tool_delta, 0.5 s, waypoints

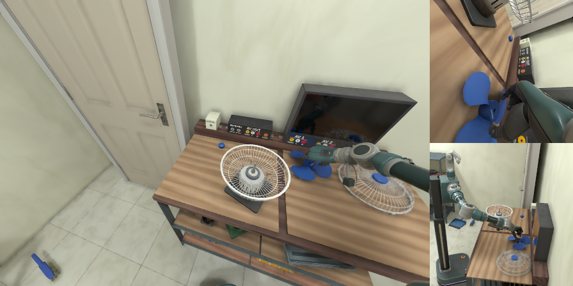R 467 533 457, 26 86 44, -86 0 51, 40, tips 15 9 124, 15 84 126, 6 43 75, -10 40 66, -22 40 59. Base. Camera 594, 0 67 74, 100 0 0

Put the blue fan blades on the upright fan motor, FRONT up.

R511500517500500501491t500507500i500493500m500500500r500500501l501499500 B500500500
